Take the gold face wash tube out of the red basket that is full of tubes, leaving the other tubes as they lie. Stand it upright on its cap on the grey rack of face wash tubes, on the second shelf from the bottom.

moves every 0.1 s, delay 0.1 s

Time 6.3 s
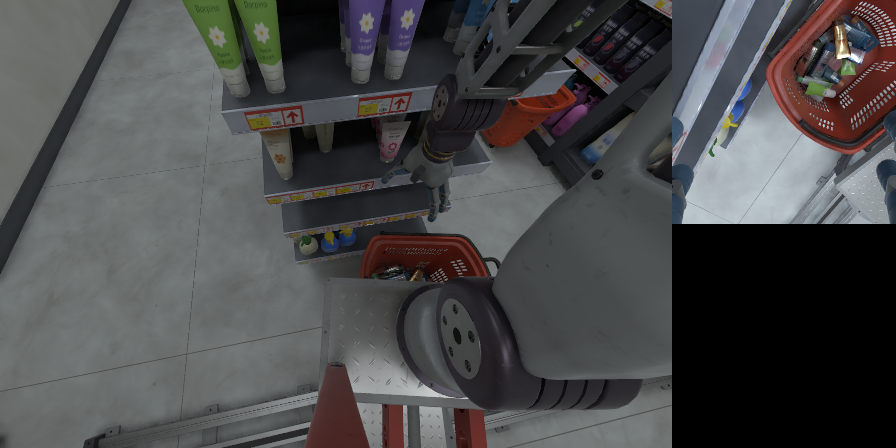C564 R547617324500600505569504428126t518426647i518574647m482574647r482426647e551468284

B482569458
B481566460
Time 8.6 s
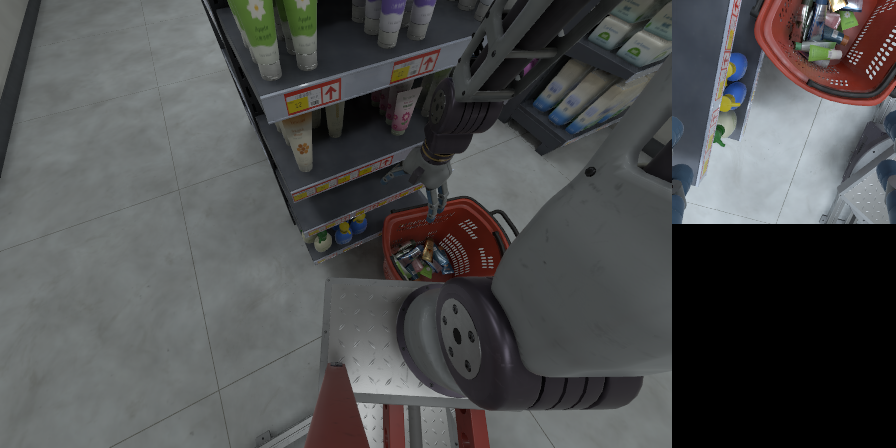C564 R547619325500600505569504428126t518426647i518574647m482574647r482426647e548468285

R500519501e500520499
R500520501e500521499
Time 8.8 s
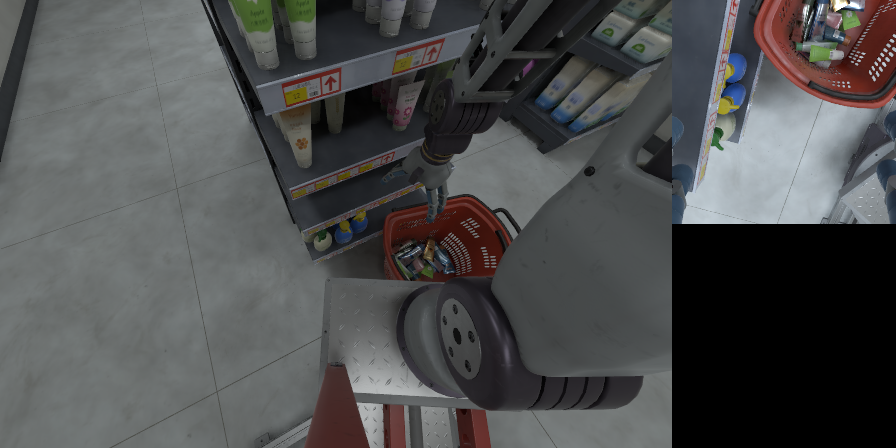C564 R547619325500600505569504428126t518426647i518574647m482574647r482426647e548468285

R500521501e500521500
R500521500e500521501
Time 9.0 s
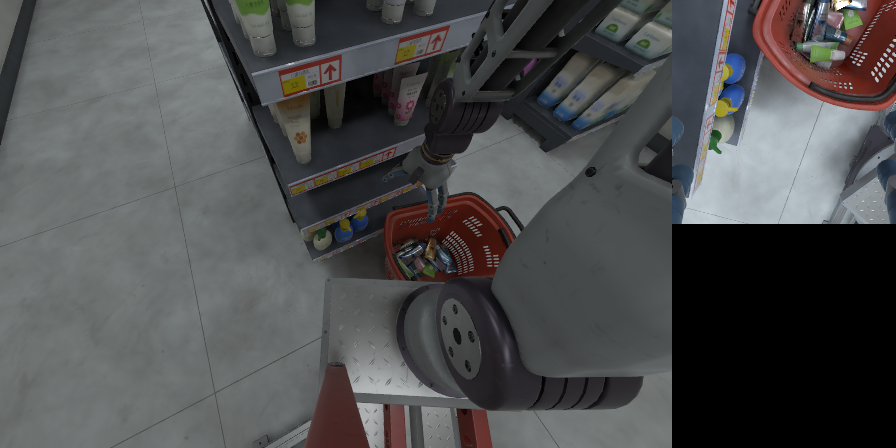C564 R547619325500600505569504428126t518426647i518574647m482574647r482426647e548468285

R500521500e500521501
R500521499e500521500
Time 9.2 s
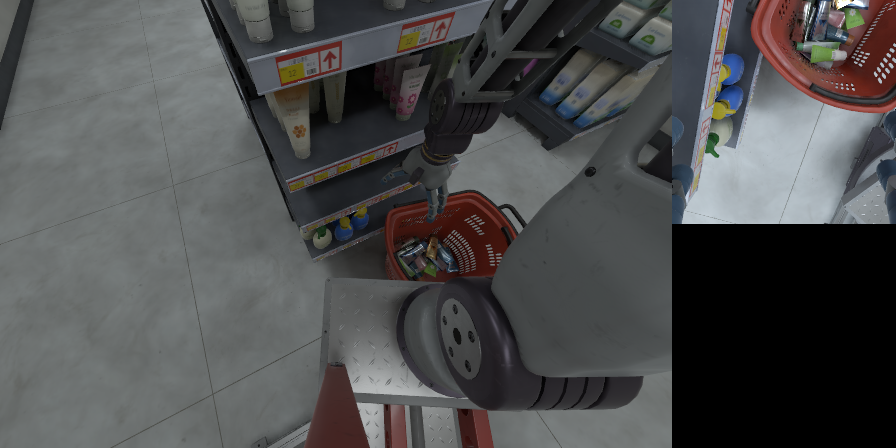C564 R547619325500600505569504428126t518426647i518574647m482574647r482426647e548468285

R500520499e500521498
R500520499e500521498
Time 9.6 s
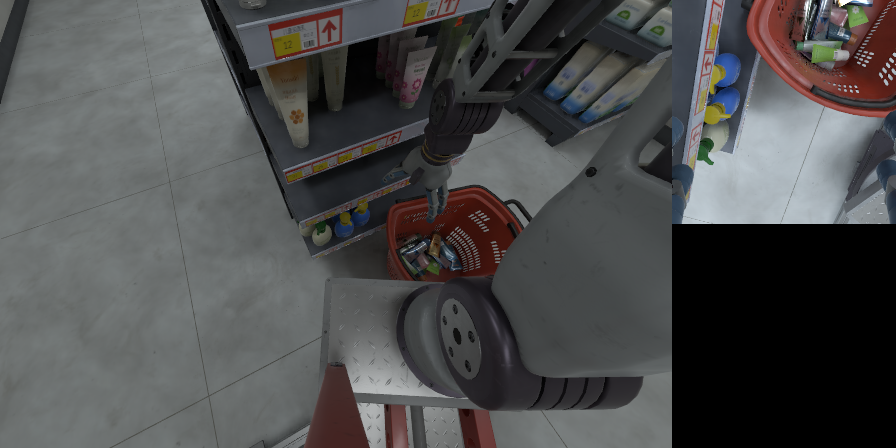C564 R547619324500600505569504428126t518426647i518574647m482574647r482426647e548468285

R500518498e500520496
R500513499e500518490
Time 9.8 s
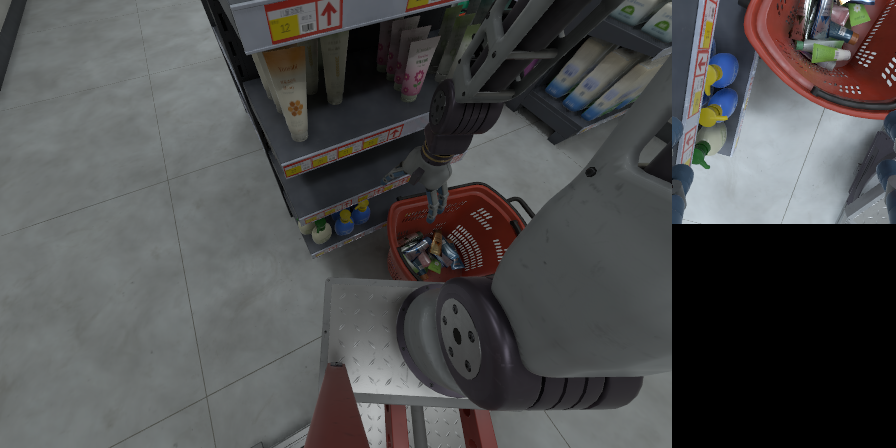C564 R547619324500600505569504428126t518426647i518574647m482574647r482426647e548468285

R500506500e500510492
R500502500e500503497
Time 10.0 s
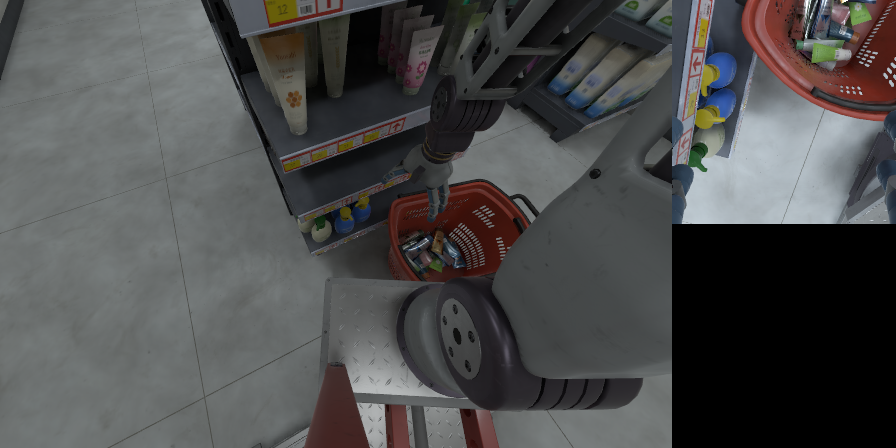C564 R547617325500600505569504428126t518426647i518574647m482574647r482426647e549468284

hold
hold
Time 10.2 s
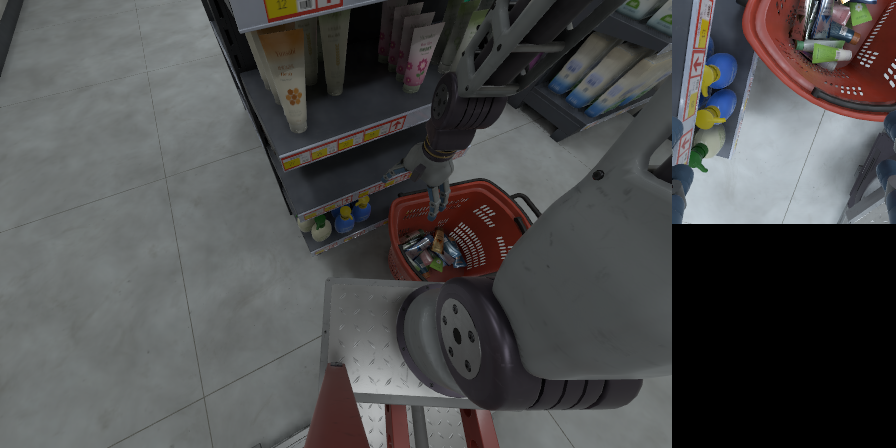C564 R547617325500600505569504428126t518426647i518574647m482574647r482426647e549468283

hold
R503504503498496500500t500503500i500498500m500498500r500502500
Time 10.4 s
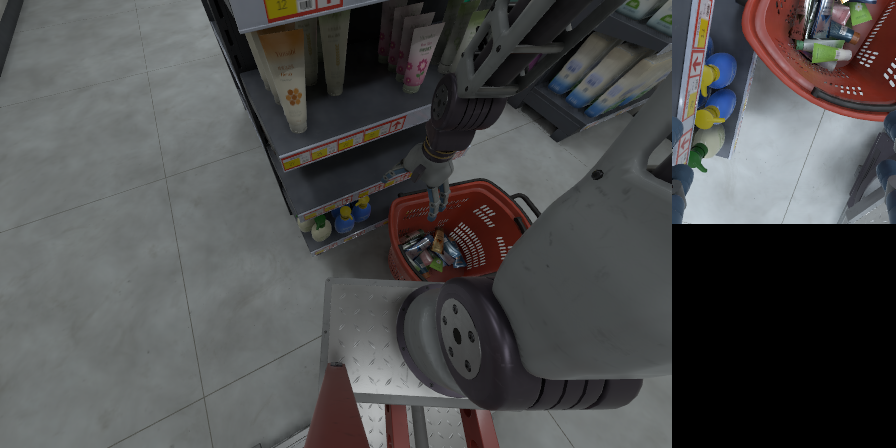C564 R547617325500600505569504428126t518426647i518574647m482574647r482426647e549468283

R507508507496492500500t500506500i500494500m500494500r500506500
R511513510494487501500t500509500i500491500m500491500r500509500
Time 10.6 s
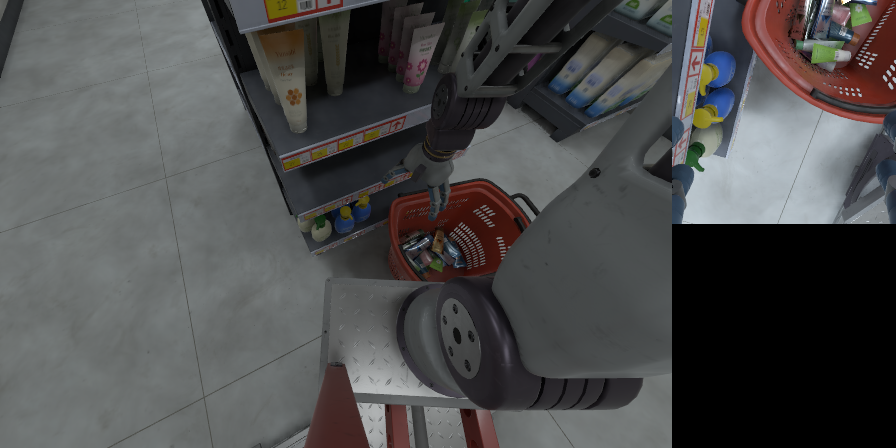C564 R548618325500600503572502431126t518428647i518573647m482573647r482427647e549469284

R514517513493483502500t500510500i500489500m500489500r500511500
R517520513493480503500t500509500i500489500m500489500r500511500
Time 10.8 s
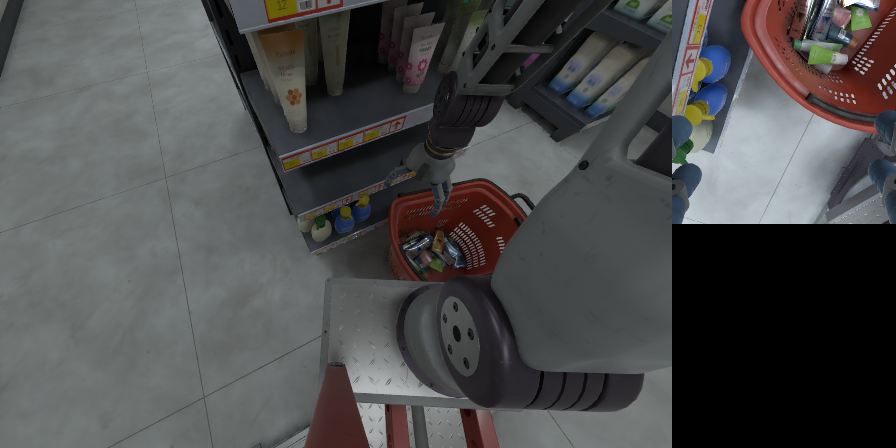C564 R551621328499600498579500438117t518434647i518566647m482566647r482434647e550471289

R519522513494479504500t500507500i500489500m500489500r500511500
R520522511495478505500t500506500i500489500m500489500r500511500
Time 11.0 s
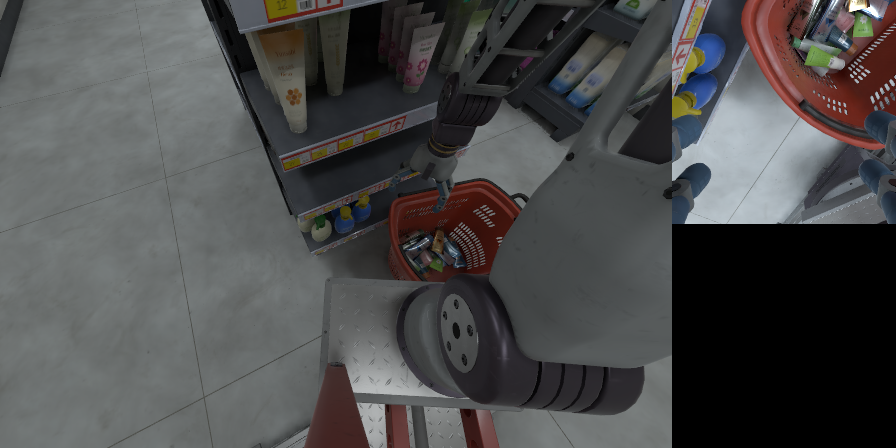C564 R554625330497600493587499451104t518440647i518559647m482559647r482441647e553475297

R520523509496477505500t500505500i500489500m500489500r500511500
R520523507498477506500t500506500i500496500m500496500r500504500
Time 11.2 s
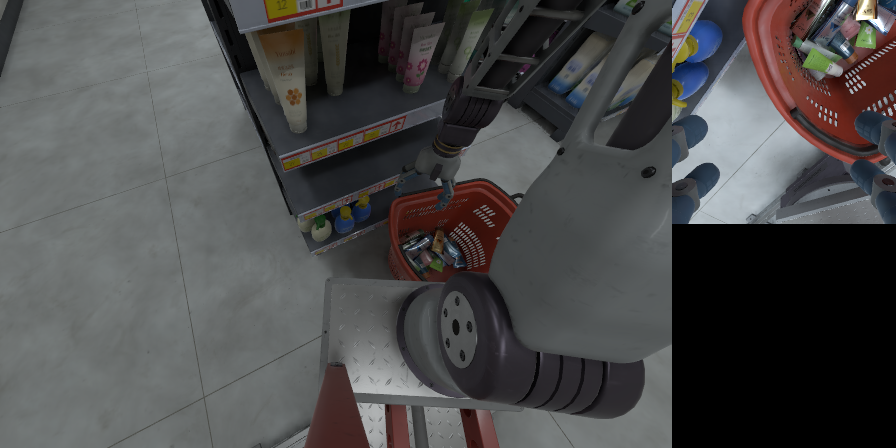C564 R558630332495599489594501465094t518443647i518553647m482553647r482447647e556479303

R520524505499477506500t500507500i500496500m500496500r500504500
R521524504499476507500t500508500i500497500m500497500r500503500
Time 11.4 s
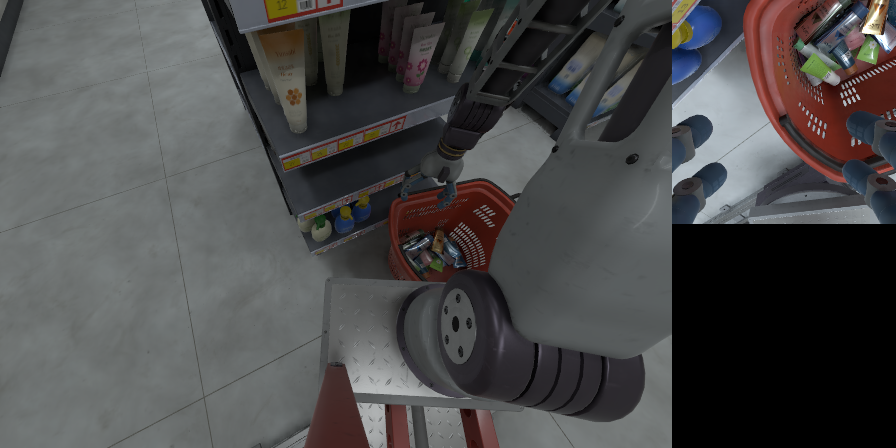C564 R562635334492599486598505481087t518447647i518549647m482549647r482451647e560483309

R521524504500476507500t500504500i500488499m500488499r500512499
R521524502501476507500t500497500i500500499m500500499r500500499
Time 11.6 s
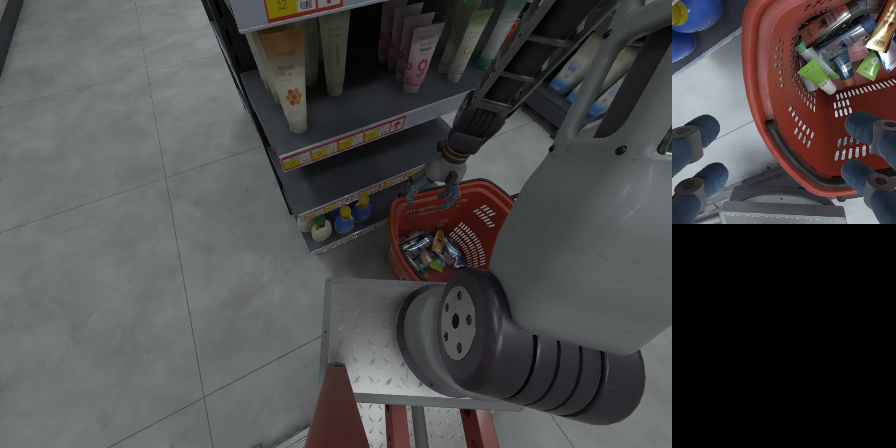C564 R568641335489598484599511503078t518452647i518546647m482546647r482454647e568490316

R521524501501476507500t500499500i500500499m500500499r500500499
R521524500501476507500t500501500i500500501m500500501r500500501
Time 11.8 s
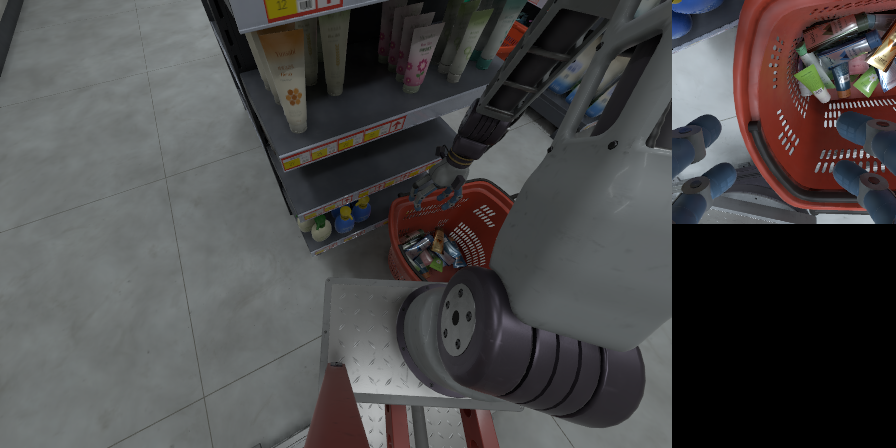C564 R571645335488598483598515515077t518450647i518543646m482543646r482457646e570492317

R521524499502477507500t500504499i500501500m500501500r500499500
R521524499503477508500
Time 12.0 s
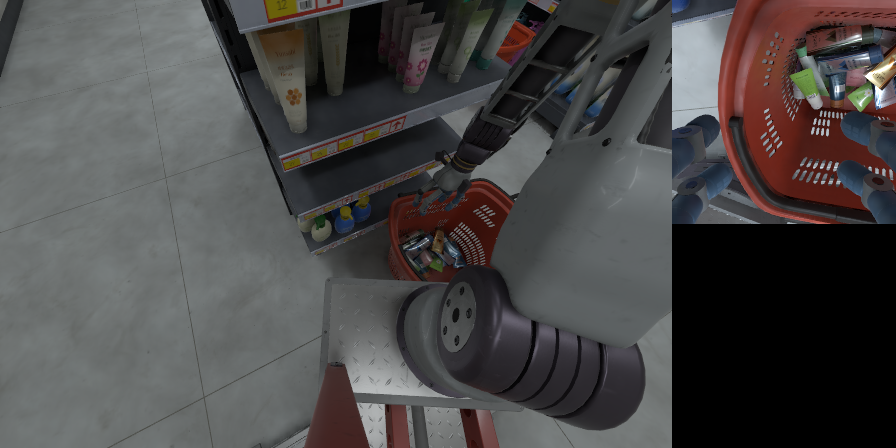C564 R575650335485597481593520532077t518451647i518545647m482545647r482455647e575497321

R521524499503477508500t500502500i500502500r500498500
R520524498503476508500m500501500
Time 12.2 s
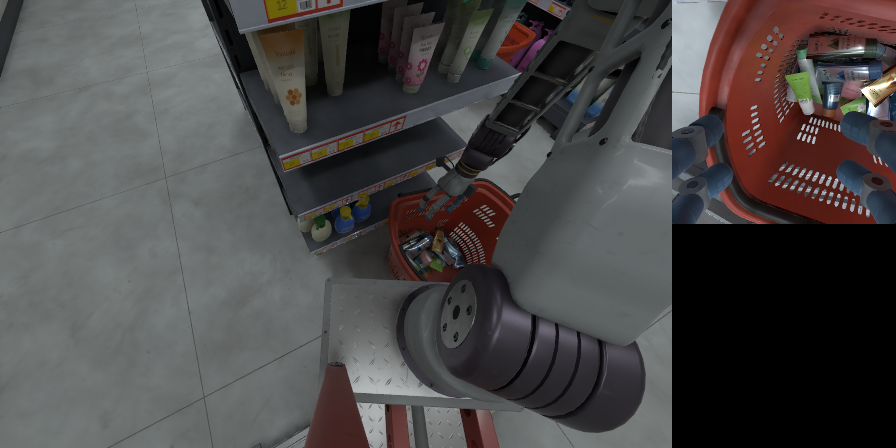C564 R580655335483597480585525547076t518453646i518545646m482545646r482455646e580502323

R520524498504476507500
R520524498505477507500
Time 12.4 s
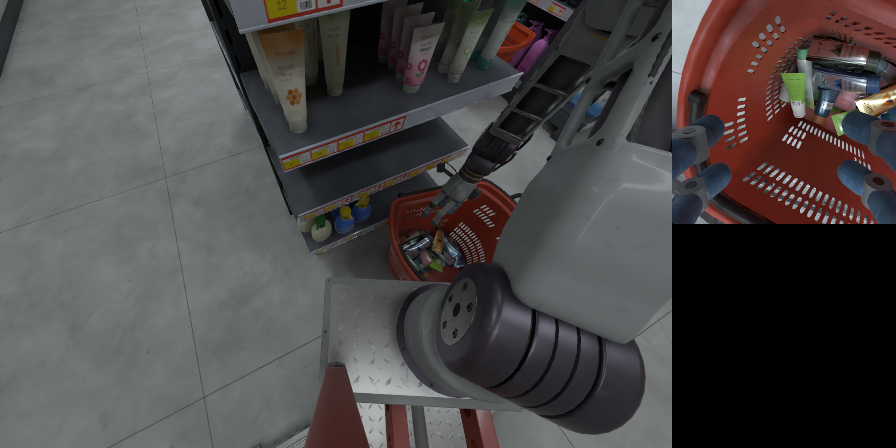C564 R584660334481596479574528562076t518454647i518546647m482546646r482454647e585507325

R520524497505477508500
R520524497505477508500
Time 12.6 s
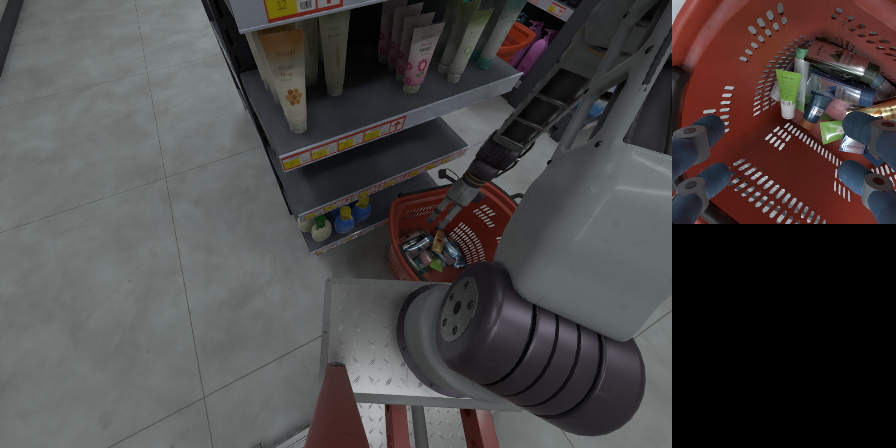C564 R588665334479596480561529574076t518454647i518546647m482546646r482454647e590512326

R519524498506477507500
R519524499506477507500
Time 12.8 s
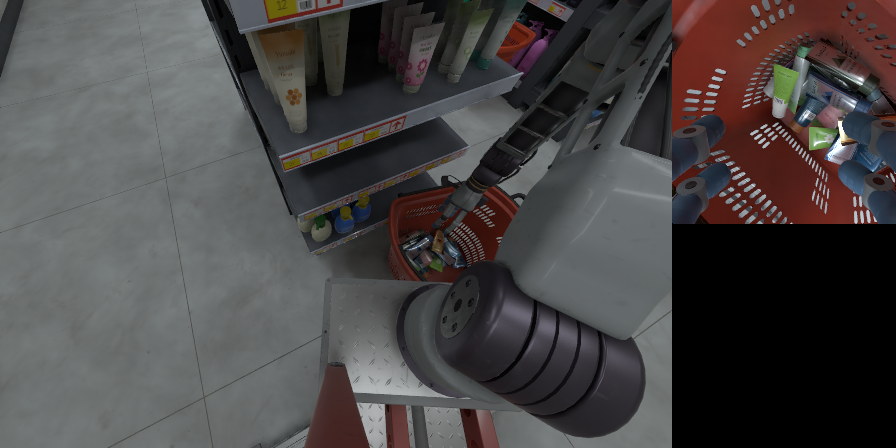C564 R592670333477595479546530584076t518454647i518546647m482546646r482454647e595517327

R519524499506477507500
R519525499507478507500
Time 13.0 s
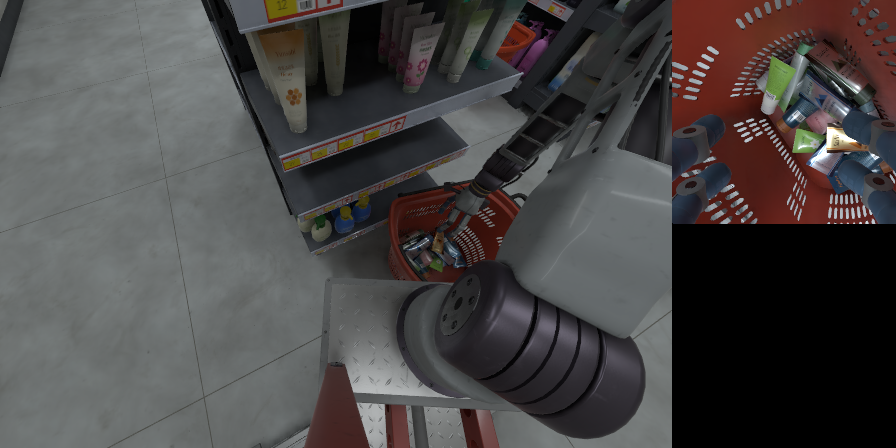C564 R596675333475595479529528591076t518454647i518546647m482546646r482454647e599522327

R519525499507478507500
R518525499507477507500
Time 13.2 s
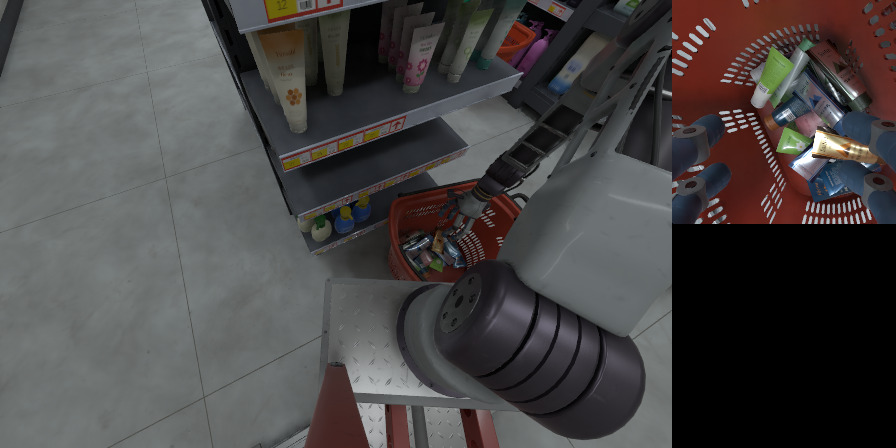C564 R600680333473594480513524596076t518454647i518546647m482546646r482454647e604528327

R518525500508477506500
R518525501509478506500
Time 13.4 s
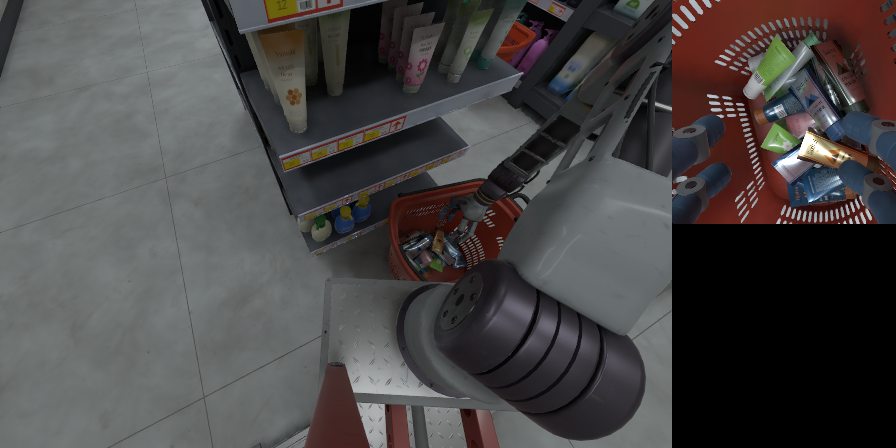C564 R603685333472594480496520598076t518454647i518546647m482546646r482454647e608533327

R518525502509478506500
R517525502509478506500
